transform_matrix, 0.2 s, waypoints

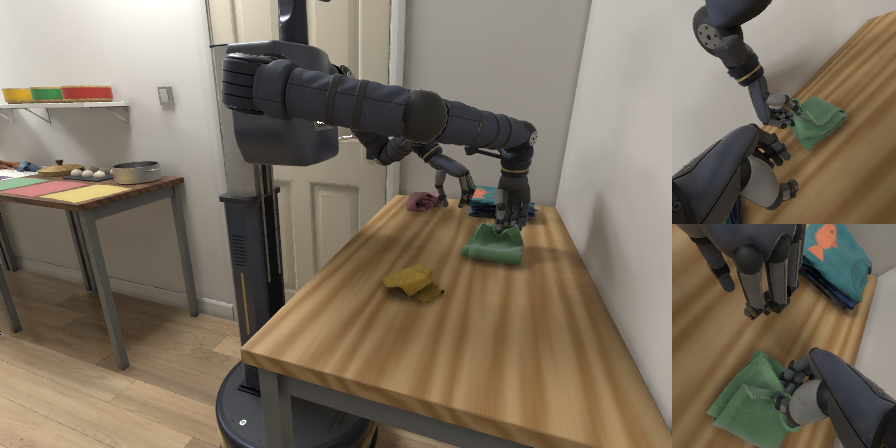R 557 69 858, -5 -49 -87, 10 86 -49, 4, tips 16 39 123, 21 58 124, 3 59 124, -13 55 121, -28 58 109. L 437 152 893, 13 -4 -99, -96 25 -14, 28, tips 15 -25 124, 21 -68 125, 4 -68 125, -12 -69 121, -28 -71 109. Base. Camera 513 -878 1172, -36 87 -32, 93 38 -2
right matrix: -0.994 0.100 -0.052 0.557 0.113 0.864 -0.490 0.069 -0.004 -0.493 -0.870 0.858; gripper: 0.004; thumb: 0.016 0.039 0.123; index: 0.021 0.058 0.124; middle: 0.003 0.059 0.124; ring: -0.013 0.055 0.121; little: -0.028 0.058 0.109
left matrix: -0.257 -0.958 0.130 0.437 -0.966 0.254 -0.041 0.152 0.006 -0.136 -0.991 0.893; gripper: 0.028; thumb: 0.015 -0.025 0.124; index: 0.021 -0.068 0.125; middle: 0.004 -0.068 0.125; ring: -0.012 -0.069 0.121; little: -0.028 -0.071 0.109
base: 0.000 0.000 0.000

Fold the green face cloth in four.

right matrix: -0.994 0.098 -0.056 0.558 0.113 0.860 -0.497 0.077 -0.001 -0.500 -0.866 0.851; gripper: 0.000; thumb: 0.016 0.047 0.120; index: 0.021 0.053 0.123; middle: 0.004 0.057 0.123; ring: -0.013 0.056 0.121
left thumb: 0.015 -0.026 0.124
